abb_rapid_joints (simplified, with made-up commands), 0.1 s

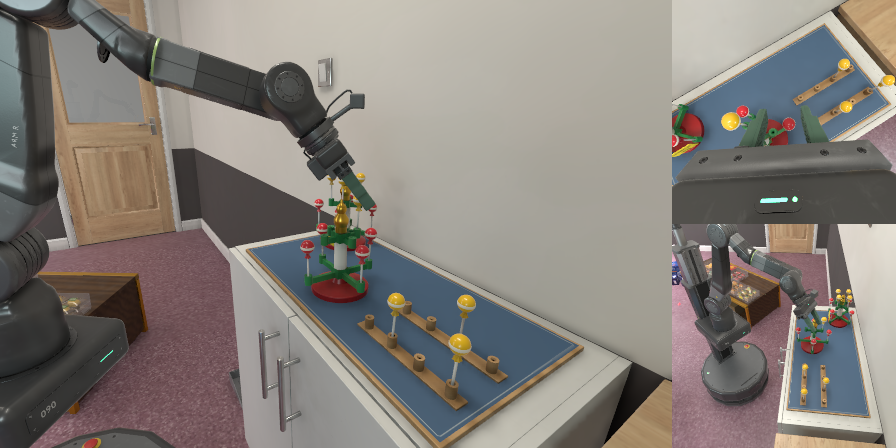R joints -22 27 79 -11 37 18, 666 154 226, 60 12 -79, 20 -98 0, 44. Torso joints 351. Base. Camera 679 -455 378, -10 94 -32, 99 11 2
MoveAbsJ [-22.5,26.6,79.3,-11.0,37.4,17.6], v10, fine, tool0;
g_MoveTo 44.1;
Set_torso [350.8];
Set_base [0.0,0.0,0.0];

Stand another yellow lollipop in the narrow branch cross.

MoveAbsJ [-18.2,28.9,80.1,-10.2,34.8,16.2], v300, fine, tool0;
Set_base [-0.2,-0.1,0.0];
